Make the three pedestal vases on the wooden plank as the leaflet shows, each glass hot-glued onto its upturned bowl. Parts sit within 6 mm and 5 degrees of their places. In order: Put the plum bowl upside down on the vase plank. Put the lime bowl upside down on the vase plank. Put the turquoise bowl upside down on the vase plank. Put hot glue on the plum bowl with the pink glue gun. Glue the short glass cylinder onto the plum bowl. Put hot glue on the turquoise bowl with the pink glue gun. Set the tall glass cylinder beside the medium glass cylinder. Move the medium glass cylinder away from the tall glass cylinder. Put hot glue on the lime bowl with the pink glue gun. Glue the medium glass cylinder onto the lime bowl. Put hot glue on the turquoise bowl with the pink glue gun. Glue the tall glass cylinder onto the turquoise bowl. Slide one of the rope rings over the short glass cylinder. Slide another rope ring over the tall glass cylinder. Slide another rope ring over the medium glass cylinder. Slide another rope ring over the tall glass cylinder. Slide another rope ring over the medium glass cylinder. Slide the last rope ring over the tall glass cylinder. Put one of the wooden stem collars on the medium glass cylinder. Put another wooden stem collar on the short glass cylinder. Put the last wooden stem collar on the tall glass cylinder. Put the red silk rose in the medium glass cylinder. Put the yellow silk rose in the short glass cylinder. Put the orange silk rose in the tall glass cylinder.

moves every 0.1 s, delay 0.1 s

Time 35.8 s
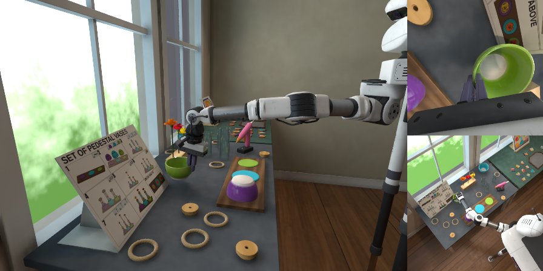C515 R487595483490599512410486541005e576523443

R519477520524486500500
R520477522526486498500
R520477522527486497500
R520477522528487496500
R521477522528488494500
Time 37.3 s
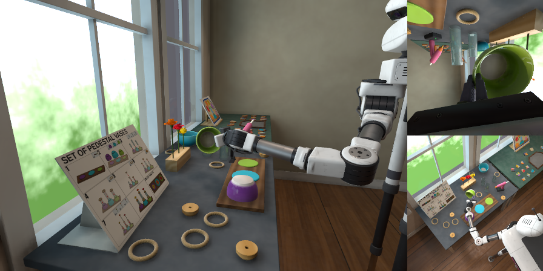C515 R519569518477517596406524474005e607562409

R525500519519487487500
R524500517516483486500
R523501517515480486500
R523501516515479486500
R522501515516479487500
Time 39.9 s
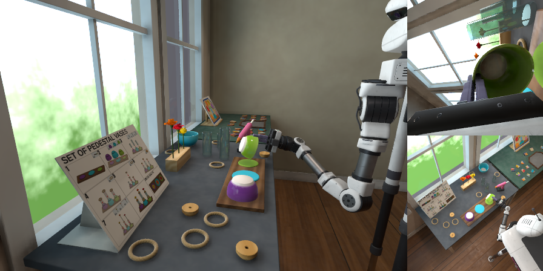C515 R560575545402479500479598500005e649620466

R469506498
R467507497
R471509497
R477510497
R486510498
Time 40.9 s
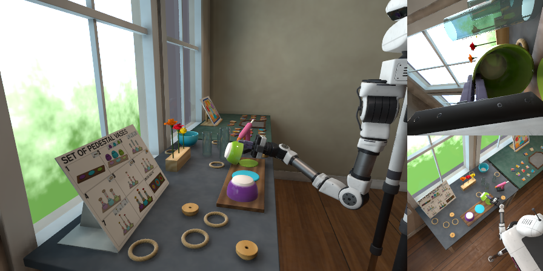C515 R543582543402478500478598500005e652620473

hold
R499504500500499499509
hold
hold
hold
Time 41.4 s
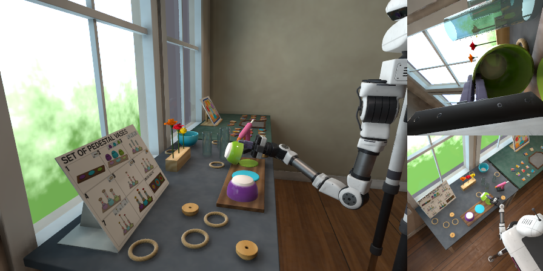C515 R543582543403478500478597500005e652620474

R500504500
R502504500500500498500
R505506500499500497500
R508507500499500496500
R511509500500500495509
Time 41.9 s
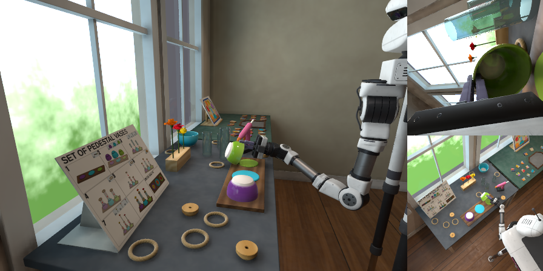C515 R544582543402479500479598500007e651620472

R513510500500500494500
R513511501500499493509
R513512501500499493509
R512512500499499493509
R510511500499500493509
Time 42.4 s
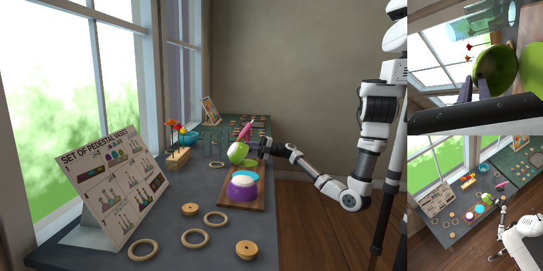C515 R551585543401485500485599500014e649620466

R506509499500500494509
R503507499500499496509
hold
hold
R499504500499500498509
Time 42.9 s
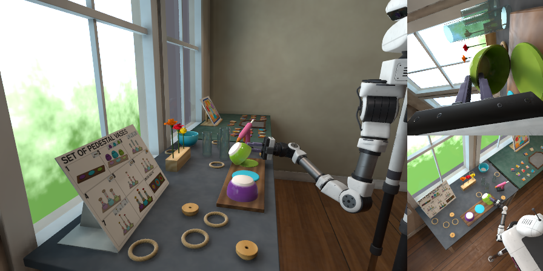C515 R554587543401490500490599500017e648619463

hold
hold
R498504499500499499540
R498504499500499499540
R499501500500500499540
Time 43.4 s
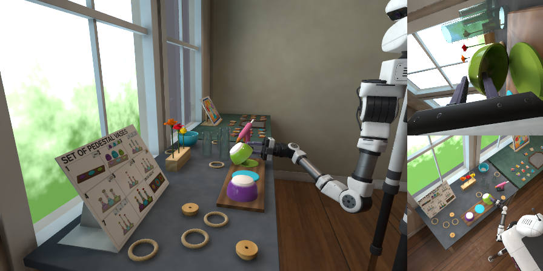C515 R554588543400491500491600500039e647619463

R500499500500500499540
R500500500500500500540
R500500500500500500540
R500500500500500500539
hold
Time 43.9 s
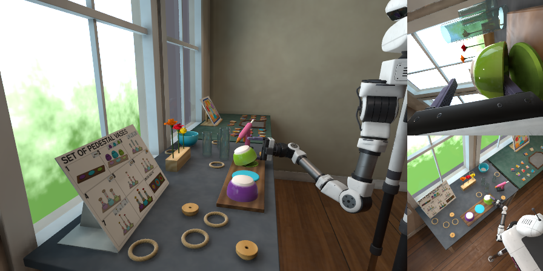C515 R554588543400491500491600500092e647619463

hold
hold
hold
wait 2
R502501500500500498500
R505503500500500494500
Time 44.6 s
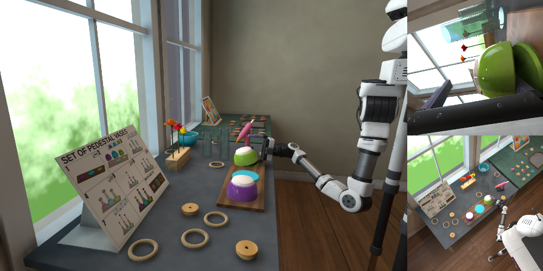C515 R554588543400491500491600500110e648619464

R510506500500500488500
R514509500500500483500e508502509
R515510500500500479500
R515510500500500477500
R515509501500500480500
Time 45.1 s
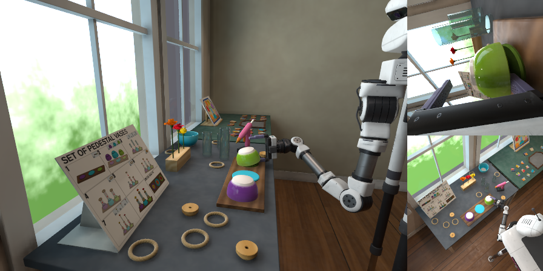C515 R559592543401514500514599500110e650620467

R514508501500500484500
R516503500500500490500
R520498501500500493500
R525491501499500495500
R525483500500499496500
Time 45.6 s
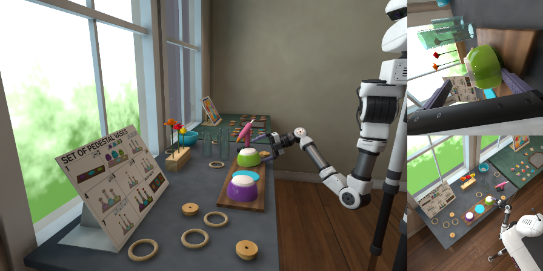C515 R567594543407537501537593500110e653621473

R520484500500499496500
R514488500
R507493500
hold
R500500500
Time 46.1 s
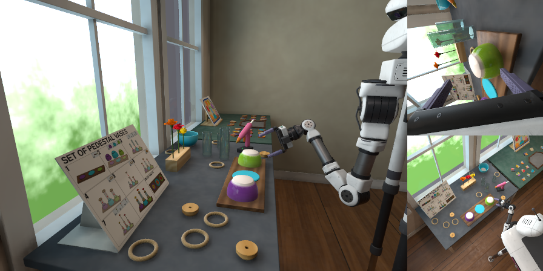C515 R576587543409542500542591500109e656621479

hold
hold
hold
R498502500
R496504500
R492507500
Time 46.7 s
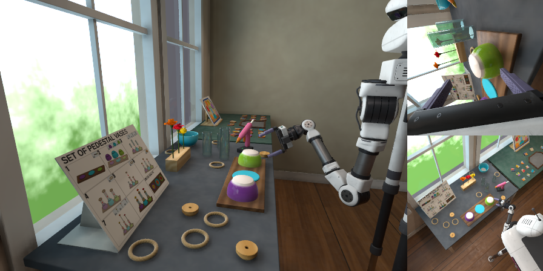C515 R575588543409542500542591500109e656621479

R488510500
R487511500
R487510499
R489507500
R491503500
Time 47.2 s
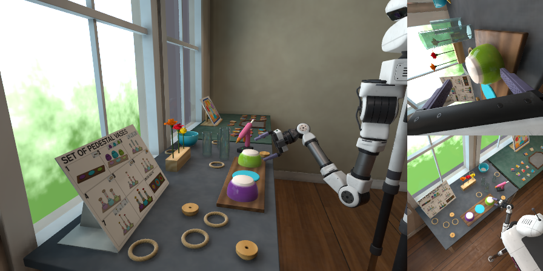C515 R569592543409542499542591500109e654621477

R493501500
R494501500
R495501500
R496501500
R496500500
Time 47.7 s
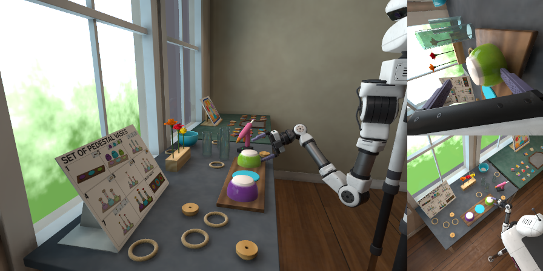C515 R566593543409542500542591500109e655621478

hold
R501499500500500500500
R506497500
R515494500
R522491500
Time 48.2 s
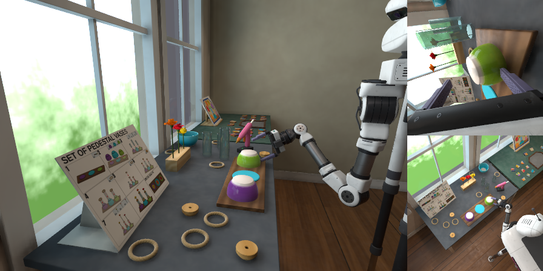C515 R567592543409542500542591500109e655621479

R525490500
R524490500
R518492500
R511495501
R505498500
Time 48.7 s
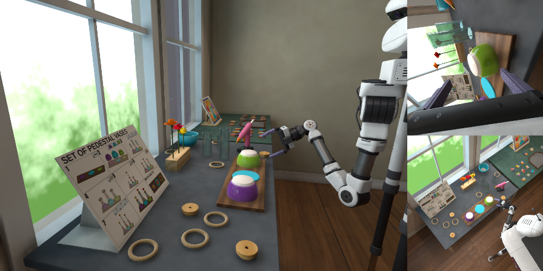C515 R578588543409542500542591500109e655621477

hold
hold
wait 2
R499495500499500502460
R499490501498501505460
R497483501496502510460
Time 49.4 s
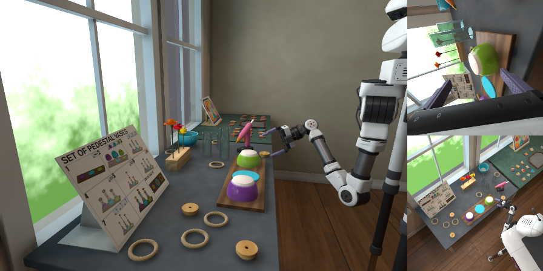C515 R579586543409541499541591499109e655621477

R496477500494503516460
R495472500492504521460
R496470501490504525471
R496470502490504526500
R496471502490505527500
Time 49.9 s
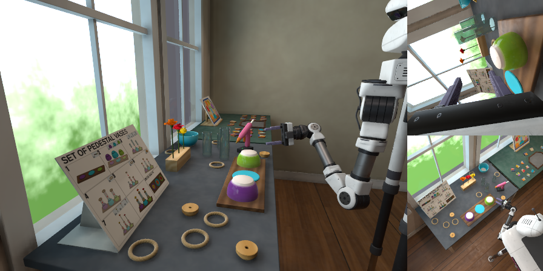C515 R577573543400508502508599485054e650620470

R495471502490505527500
R495472502490505527500
R494472503490505526500
R494473503489504526500
R494472503490504525500
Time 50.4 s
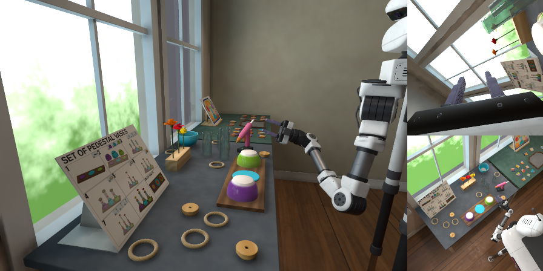C515 R575558545408463513461586468045e635615454

R496471504491504524500
R499471506493503519500
R502472508495503513500
R504478508497502507500
R505485506
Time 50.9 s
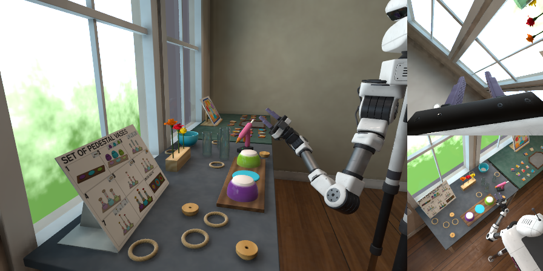C515 R574544548426437524433563461045e623608447

hold
R501498501
R500500500
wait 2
R500495500e503496500
R500487500e503487500
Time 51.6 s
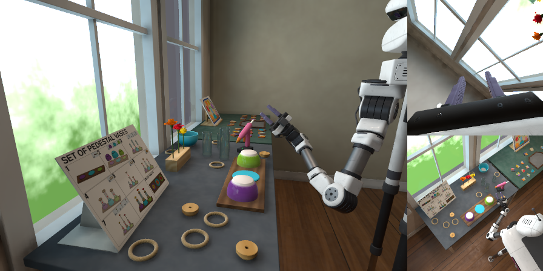C515 R575541549427436525432563461045e622608448

R500480499e501479500
R500479500e500477499
R500482500e500481500
R500490500e500489500
R500497500
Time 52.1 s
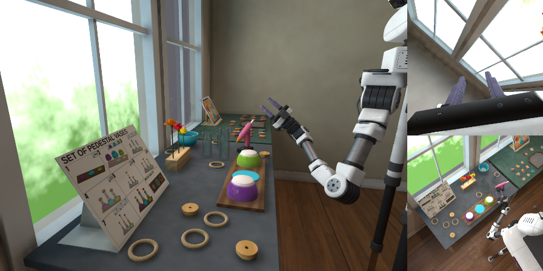C515 R575532549427436525432563461045e623599448

hold
hold
hold
B500499500
B502497500
B505493500
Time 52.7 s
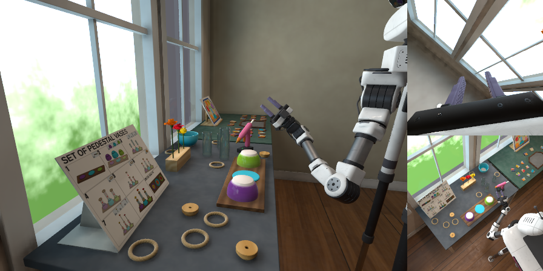C515 R575531549427436525432563461045e623598449

B508488500
B511483500
B514478500
B517474500
B519470501
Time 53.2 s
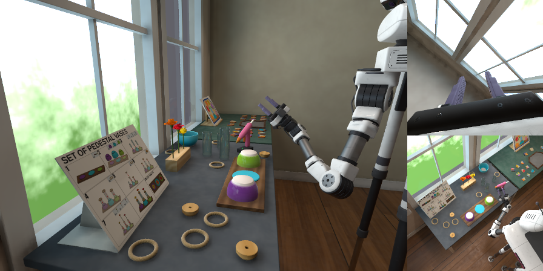C515 R574531558427436525432563461045e622598457

B522467501
B524464501
B526462500
B527459500
B528457500
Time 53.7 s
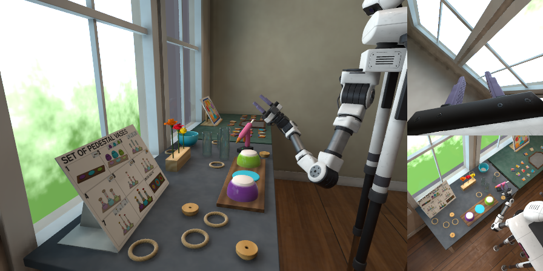C515 R571532580427436524433563461045e620598477

B529456501
B530455501
B530455500
B530455500
B529456500
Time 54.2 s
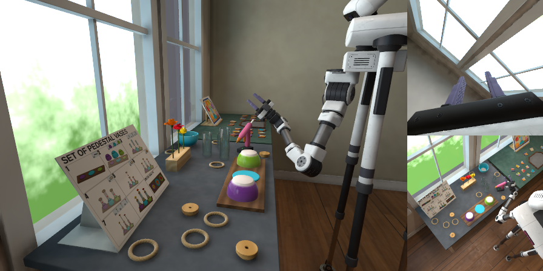C515 R568532608427436524433563461045e617598505

B528456501
B527458501
B526460501
B525464500
B522467500
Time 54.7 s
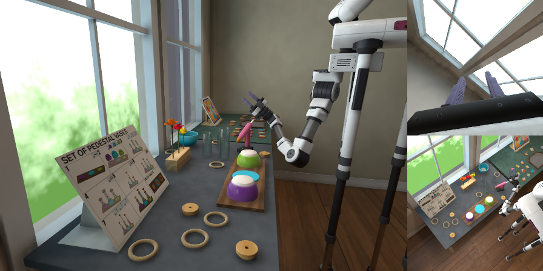C515 R565532633427436524433563461045e614598531

B520470500
B517473500
B515477500
B512482500
B509487501
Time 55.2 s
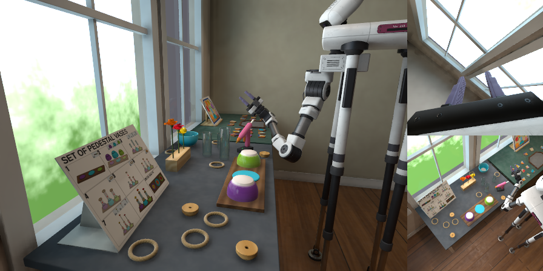C515 R563532651427436524433563461045e612598549

B506491501
hold
hold
hold
hold
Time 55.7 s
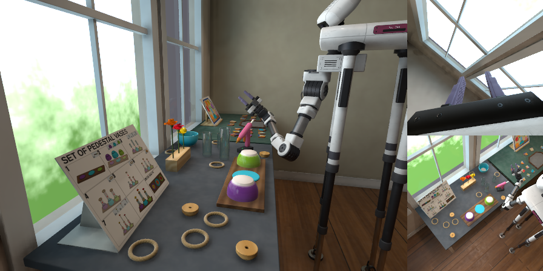C515 R563531654427436524433563461045e611598554

hold
R497502500498499498500
R493503498495497496500
R486506496490495492500
R479509493486493489500
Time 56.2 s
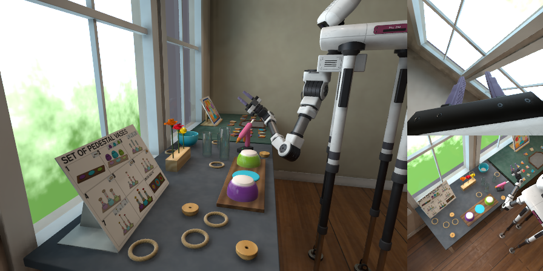C515 R561532653424441525436563456045e612599554

R473512490482491486500
R468514487479490484500
R466515487477491483500
R465515488476493482500e484492501
R465515490476495482500e474487502
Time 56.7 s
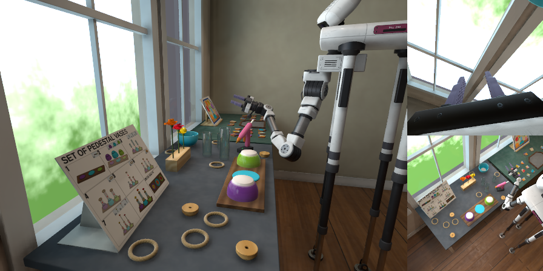C515 R545539648408473527462556426045e613599553

R465515492476496482500e467482502
R465516494476497483500e463476501
R465516494475499483500e460470499
R465516494475501482500e460467498
R466516494476502481500e462465499
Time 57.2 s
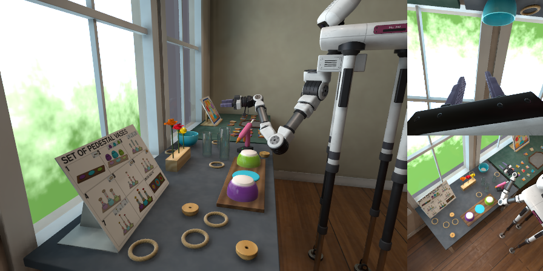C515 R527548643404515525480526406045e596588553

R467516496477503482500e465463500
R468516497477505482500e468462502
R469517499478507481500e470463505
R470518501479508480500e472463508
R470519502480510480500
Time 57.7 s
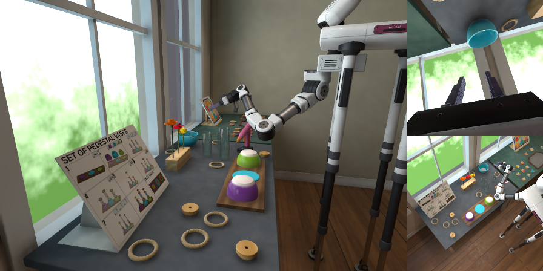C515 R510557642418554518474493404045e578569553

R470518503480511481500
R471518503481512480500
R472518503482513480500
R473518502484514480500
R475519502485514479500
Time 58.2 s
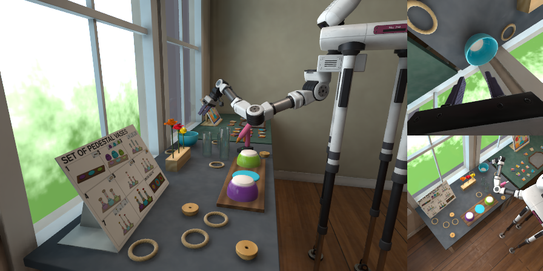C515 R494567643446584508449475418045e566551562

R480522501486515479500
R487526501488516479500
R494528500490515481500
R500526499492513483500
R502520498494509488500
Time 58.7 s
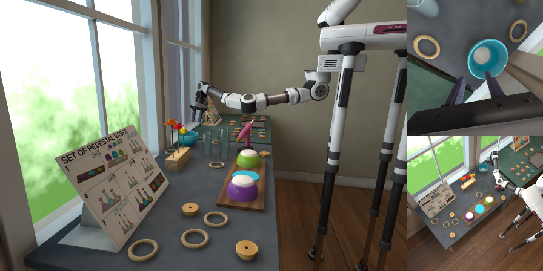C515 R487579643482598498421484440045e561539580

R502513499497505493500
R501506499498502497500
R500502500499501499500
hold
hold
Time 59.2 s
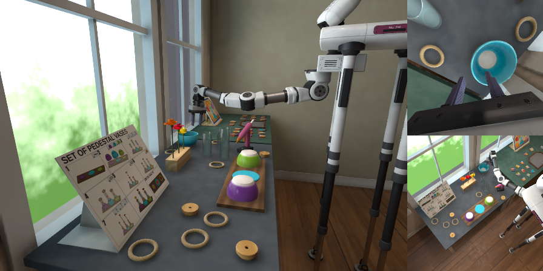C515 R487584643491599494416490447045e561536588

hold
hold
hold
R500501499
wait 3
R499503501
R499508502
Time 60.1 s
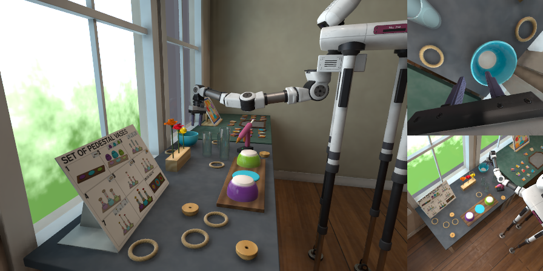C515 R487584643491599494416489447045e561537588

R500515502
R500521502
R499525502e502507502
R499527502
R500525501
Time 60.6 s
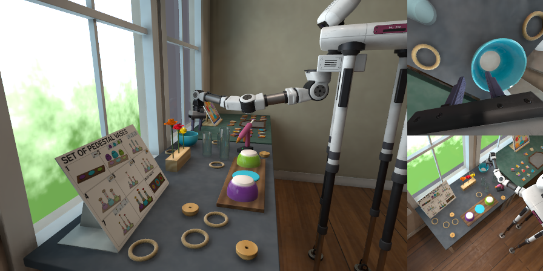C515 R487594643491599494416489447045e562540589

R500522501
R500515500
R500510500
hold
hold
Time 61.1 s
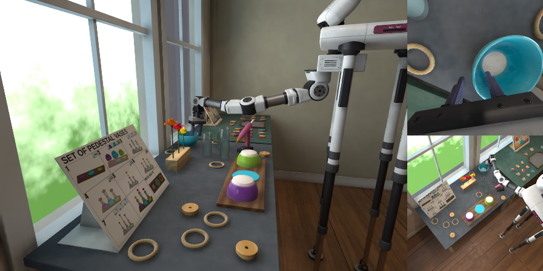C515 R487603644491599494416489447045e563543591

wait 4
R500499500
hold
hold
hold
R500500500500500500460
R500500500500500500460
R500500500500500500460
